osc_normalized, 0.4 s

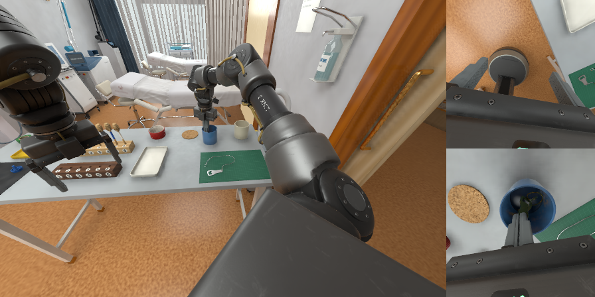R 613 -524 84, 4 -1 -100, -95 -30 -4, 1. L 522 -37 224, 0 -1 -100, 0 -100 1, 110. Camera 100 -54 509, 50 -60 -63, -76 -64 0

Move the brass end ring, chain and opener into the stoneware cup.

[-0.015, -0.027, -0.011, 0.019, 0.013, -0.010, 1.00, -0.001, -0.024, -0.003, 0.001, 0.000, -0.013, -1.00]
